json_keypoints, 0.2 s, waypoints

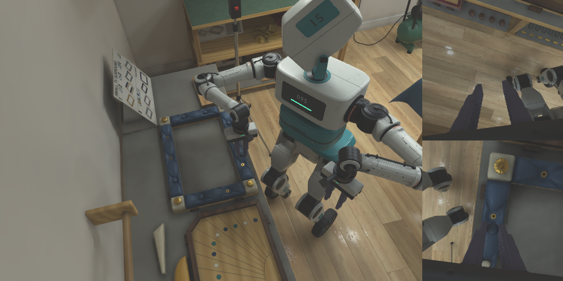R 372 -118 112, 0 0 -100, 87 -50 0, 22. L 332 309 177, 0 0 -100, -8 -100 0, 38. Base. Camera 964 506 1242, -37 -53 -76, -74 67 -10
{"right": {"points": [371.9, -118.6, 232.2, 353.5, -107.8, 112.2, 390.1, -128.7, 112.1]}, "left": {"points": [332.5, 308.3, 296.6, 330.0, 279.7, 176.5, 334.6, 337.9, 176.7]}, "base": [0.0, 0.0, 0.000]}

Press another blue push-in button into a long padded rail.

{"right": {"points": [374.3, -115.2, 224.2, 365.3, -109.8, 104.2, 382.8, -119.8, 104.2]}, "left": {"points": [332.5, 308.5, 296.5, 330.0, 279.8, 176.4, 334.6, 338.0, 176.6]}}
